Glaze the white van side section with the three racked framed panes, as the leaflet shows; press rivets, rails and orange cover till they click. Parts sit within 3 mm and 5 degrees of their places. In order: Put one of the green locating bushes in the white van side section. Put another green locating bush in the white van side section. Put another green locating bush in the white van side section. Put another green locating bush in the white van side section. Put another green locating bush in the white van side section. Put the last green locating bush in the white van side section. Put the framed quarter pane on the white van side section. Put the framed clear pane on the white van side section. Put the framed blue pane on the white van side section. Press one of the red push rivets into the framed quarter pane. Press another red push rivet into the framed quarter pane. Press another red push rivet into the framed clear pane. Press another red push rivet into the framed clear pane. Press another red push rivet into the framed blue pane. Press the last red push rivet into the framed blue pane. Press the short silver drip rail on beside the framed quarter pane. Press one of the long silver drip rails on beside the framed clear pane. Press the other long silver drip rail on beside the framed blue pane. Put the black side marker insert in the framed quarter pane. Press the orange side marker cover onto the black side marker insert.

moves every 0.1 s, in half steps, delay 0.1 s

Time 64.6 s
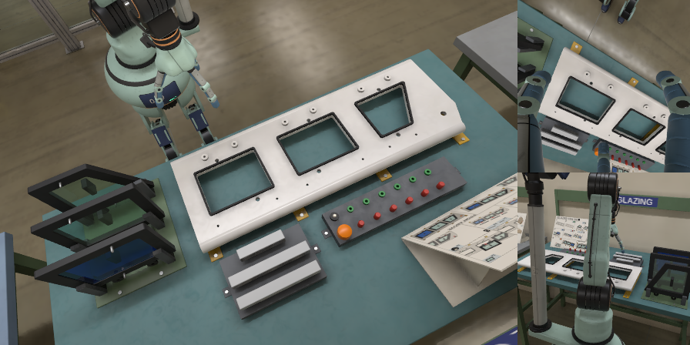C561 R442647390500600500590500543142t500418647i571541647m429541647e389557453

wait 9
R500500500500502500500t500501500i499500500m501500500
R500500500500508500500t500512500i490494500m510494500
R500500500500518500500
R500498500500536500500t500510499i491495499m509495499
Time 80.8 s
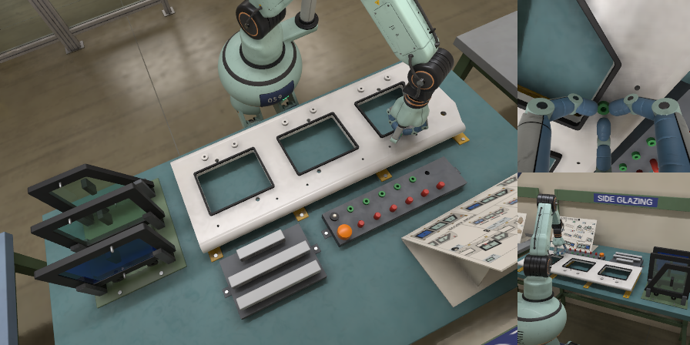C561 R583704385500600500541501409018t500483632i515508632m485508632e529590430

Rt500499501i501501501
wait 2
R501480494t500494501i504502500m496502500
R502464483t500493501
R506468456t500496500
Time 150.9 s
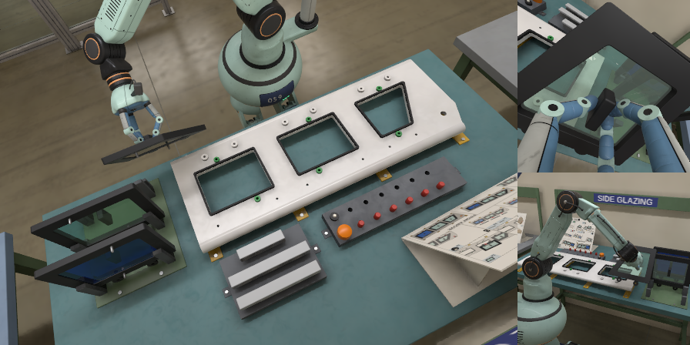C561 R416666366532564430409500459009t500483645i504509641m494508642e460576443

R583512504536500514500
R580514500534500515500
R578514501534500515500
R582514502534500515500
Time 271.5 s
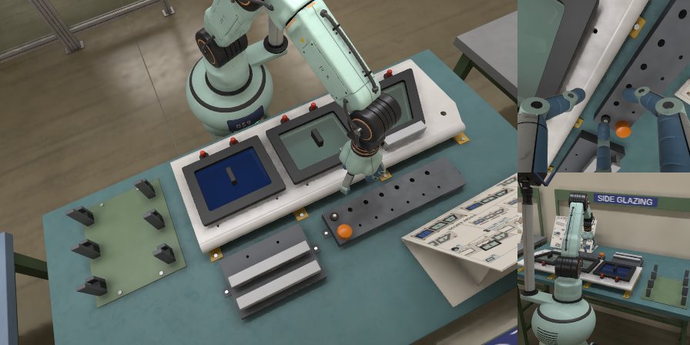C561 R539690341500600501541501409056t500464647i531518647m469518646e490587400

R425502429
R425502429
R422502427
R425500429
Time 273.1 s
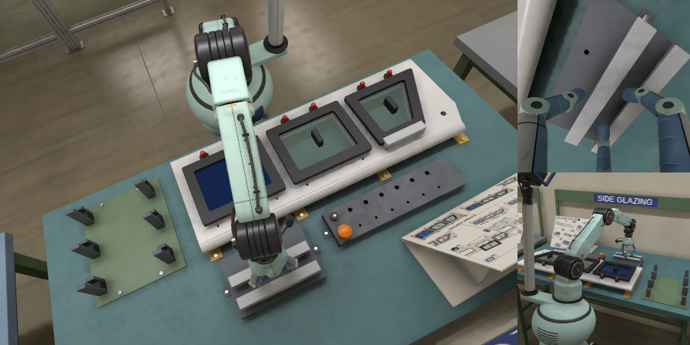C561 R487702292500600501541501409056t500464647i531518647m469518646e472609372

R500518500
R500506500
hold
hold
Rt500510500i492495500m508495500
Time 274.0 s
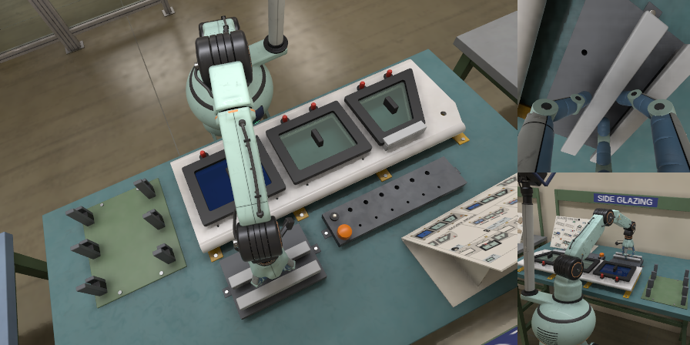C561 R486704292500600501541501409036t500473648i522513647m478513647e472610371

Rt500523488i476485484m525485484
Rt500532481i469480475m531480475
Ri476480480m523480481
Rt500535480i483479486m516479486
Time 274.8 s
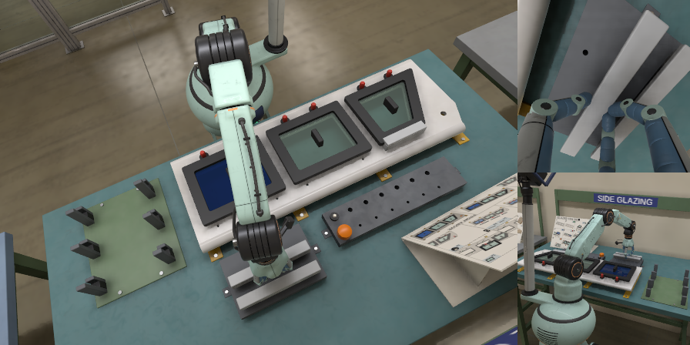C561 R486700292500600501541501409018t500475646i506511641m494511641e472608372

R506436509t500533482i481481481m519481482
R526450535
R547472565
R559490579
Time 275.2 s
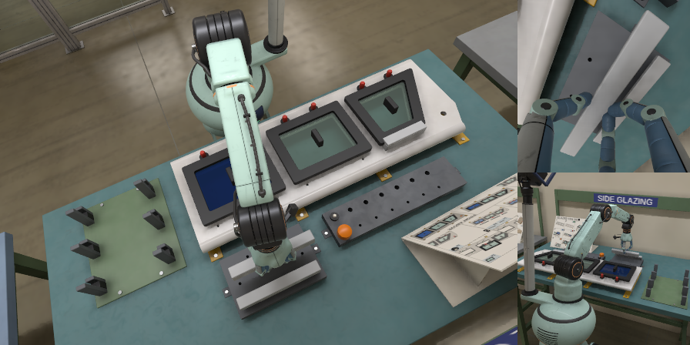C561 R492690299500600500541500409018t500475646i506512641m494512641e474599379

R561496581
R561498581
R559498581
R559500581
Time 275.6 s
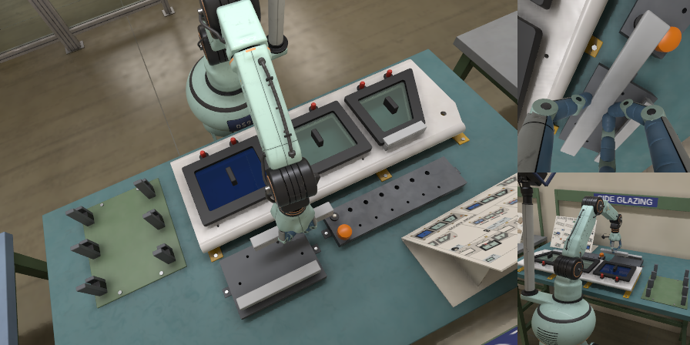C561 R505690317500600500541500409018t500475646i506512641m494512641e478590391

R562500583
R561498581
R559498581
R559500581
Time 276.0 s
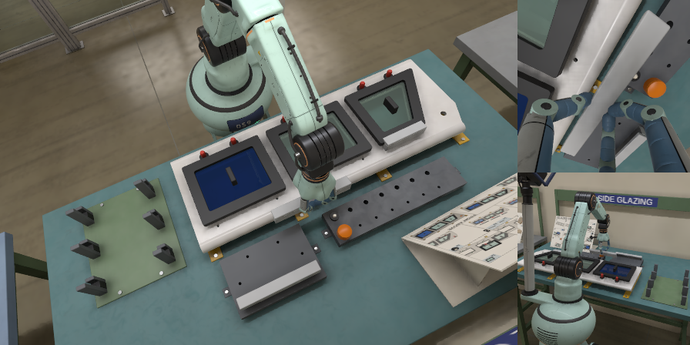C561 R518690334500600500541500409018t500475646i506512641m494512641e481584400

R559500581
R556502578
R551506571
R539508555
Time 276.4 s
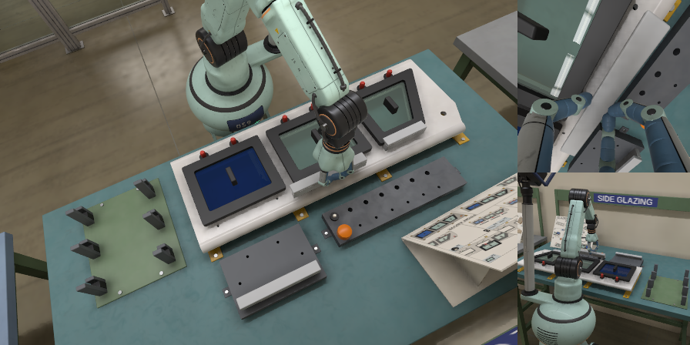C561 R530691351499600500541500409018t500475646i506512641m494512641e484580408

R527510537
R515506519
hold
hold
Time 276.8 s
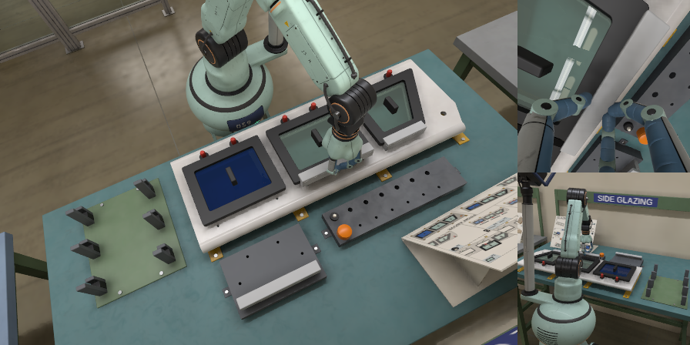C561 R534692356500600500541500409018t500475646i506512641m494512641e485580409

hold
R500502500502500500500
R498508502502500502500
R498510502503498503500
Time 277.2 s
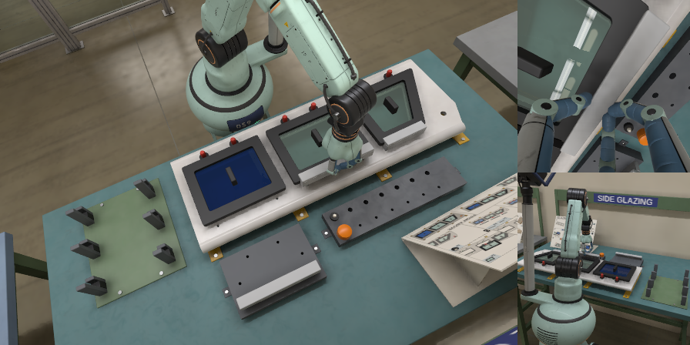C561 R534693357499600501541501409018t500475646i506512641m494512641e486580408

R500510502
R500510502
R500508500
R500508500i482480482
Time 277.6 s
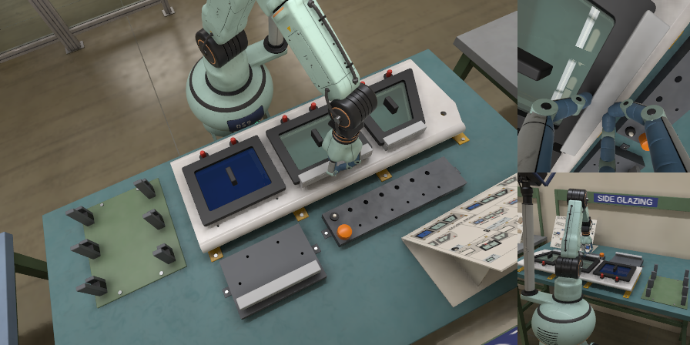C561 R534695357498600502542503409018t500475646i506512641m494512641e487581407

hold
hold
Rt500531483i481482482m519482482
Rt500516494i491491493m509491493
Rt500499500i500500501m500500501
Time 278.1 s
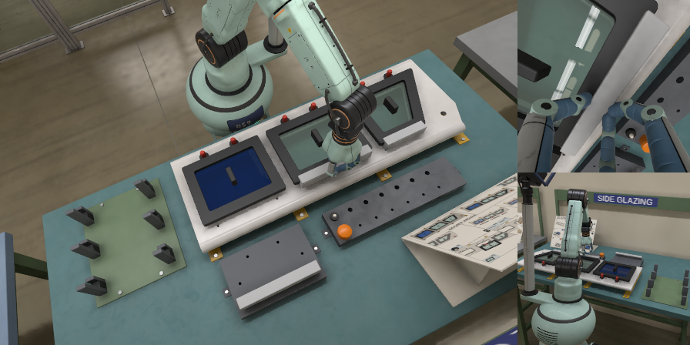C561 R534696357498600502542503409019t500475646i506512641m494512641e487582407

Rt500498500i502501500m498501500
Rt500496499i503502500m497502500
Rt500494500i512504502m488504502
Rt500493500i518504504m482504504
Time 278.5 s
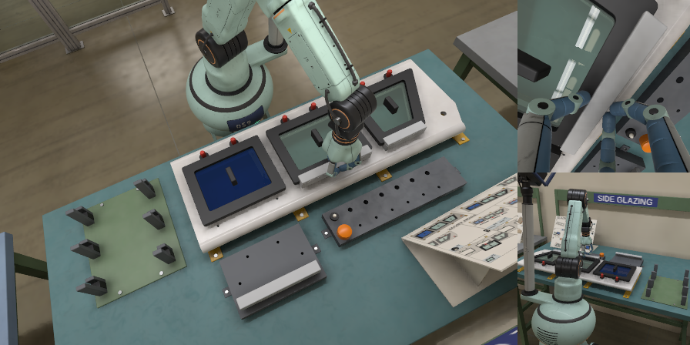C561 R534696357498600502542503409027t500470646i510514642m490514642e487582407

Rt500498500i516502504m484503504
Rt500501500i510501503m490501503
hold
Ri502500501m498500501
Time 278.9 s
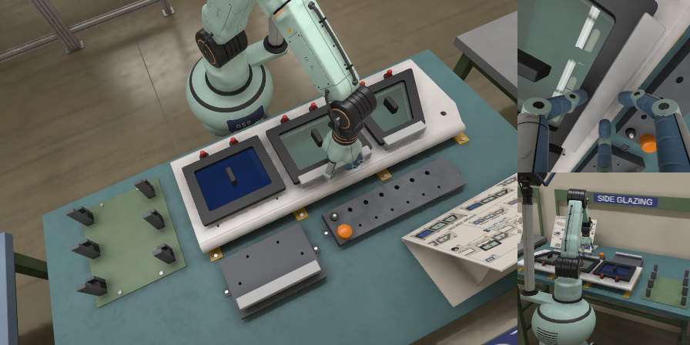C561 R534696357498600502542503409047t500468646i527516646m473516646e487582407

hold
Ri501500500m499500500
R500492500i501500500
R498478500498502498500
R496474509497502497500
R490484521
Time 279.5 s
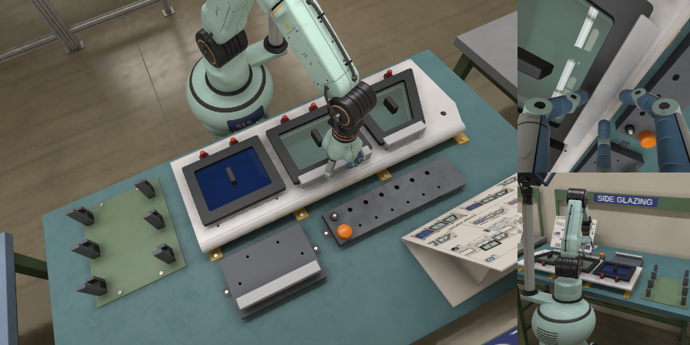C561 R533692358500600501541501409048t500468646i527516646m473516646e485580409

R490498521
R495514513
R499520504
R500520502
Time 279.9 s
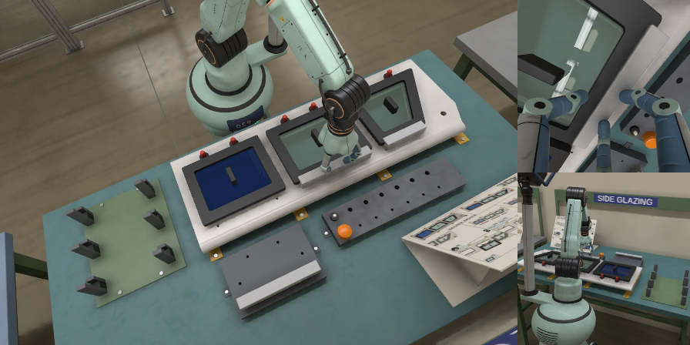C561 R532693360500600500541500409047t500468646i527515646m473516646e484579411

R500522502
R498526502
R498528502i501501502m500501502
hold
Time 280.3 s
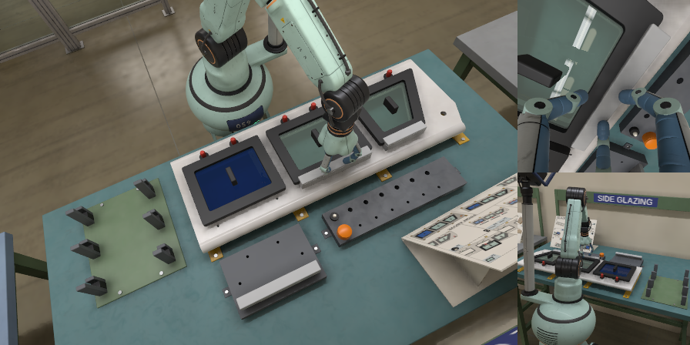C561 R532694360501600499541499409047t500468646i528515645m472515645e484579411

Ri501502503m500501503
hold
Rt500497500i503504503m497503503
R498512500t500496500i505505503m495504503
R497490497i506506503m494505504
R487478470
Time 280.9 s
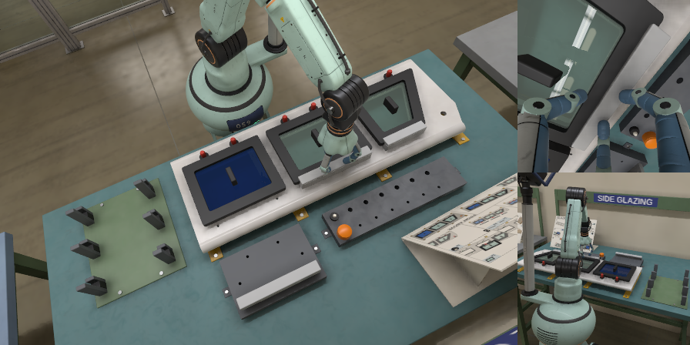C561 R532693361500600500541500409051t500465646i528516646m472517646e484579411

R471476437i503502500m497502500
R458486415i499499499m501499498
R454496406
R454500404i499498499
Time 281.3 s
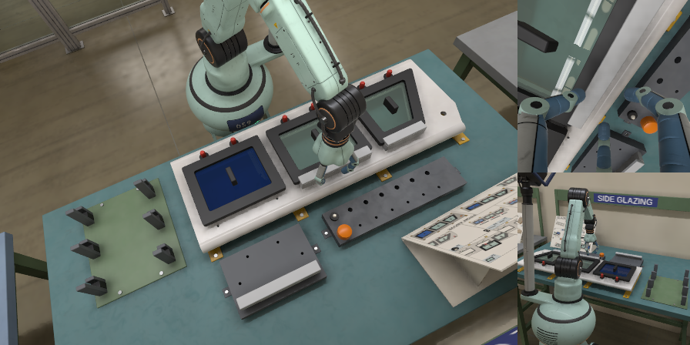C561 R525690346500600501541501409058t500464646i532520647m468519647e482581405

R452502406498500500500
R450502405
R452502406
R454502406
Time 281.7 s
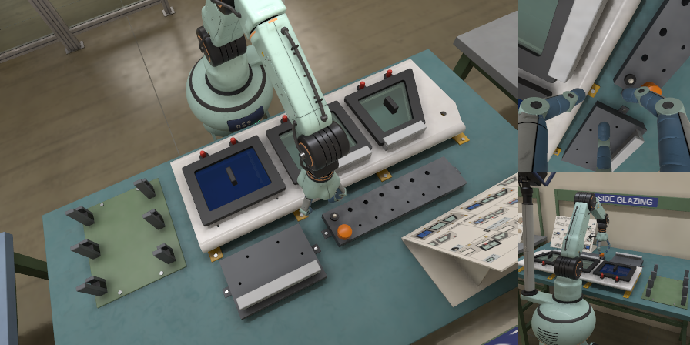C561 R515690326500600501541501409056t500464646i531518647m469518647e481588393

R454502404
R452502404
R452504404
R454504406
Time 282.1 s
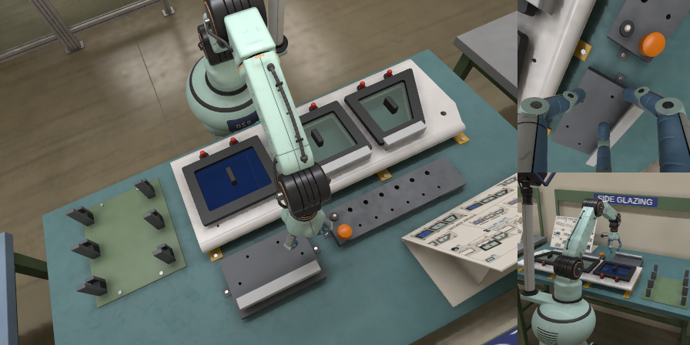C561 R505690305500600501541501409056t500464646i531518647m469518647e479600380

R454502406
R455510410
R459520419
R471534443
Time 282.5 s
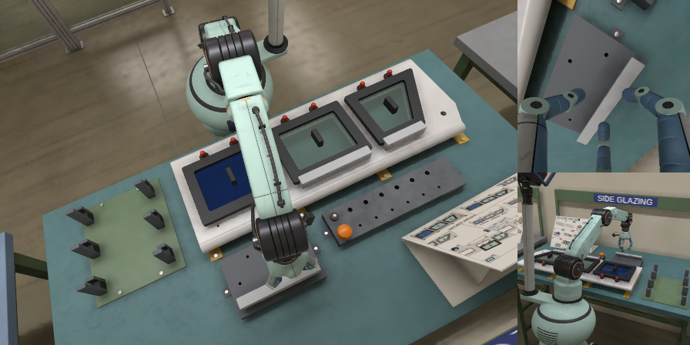C561 R495692285500600501541501409056t500464646i531518647m469518647e475618367

R485548471
R495550489
R499544496
R502530500
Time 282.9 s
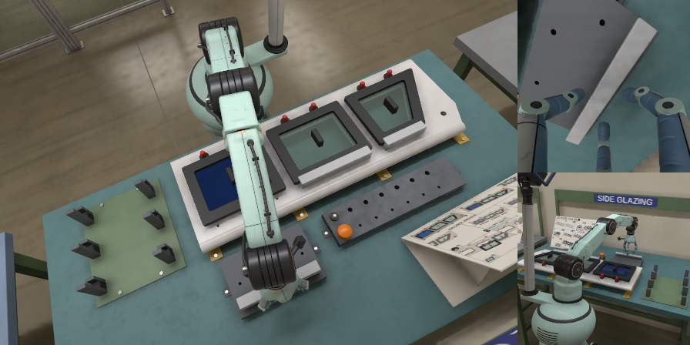C561 R492701279500600501541501409056t500464646i531518647m469518647e475627363

R502512500
hold
hold
Rt500501500i499500500m501499500
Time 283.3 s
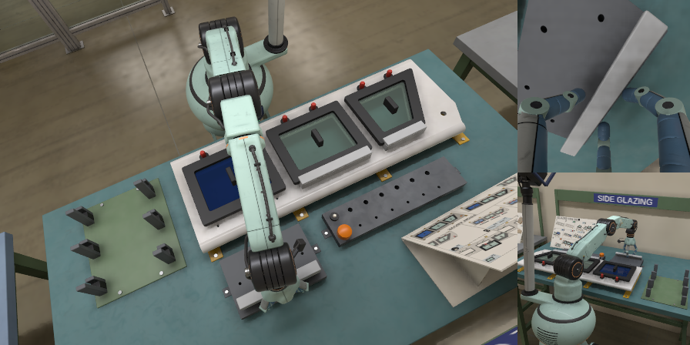C561 R492704279500600501541501409056t500464646i531518647m469518647e475627363

Rt500511500i489494500m510494500
hold
Rt500512500i489494500m511494500
Rt500502499i497498498m503498498
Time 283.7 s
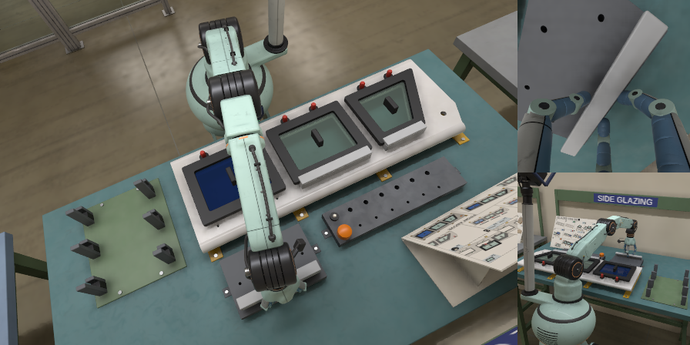C561 R492704279500600501541501409037t500473647i522514647m477514647e475627363

Rt500513494i484490491m516490491
Rt500524487i472482481m528482481
Rt500529483i468480475m532480475
Rt500529484i475482480m525482480
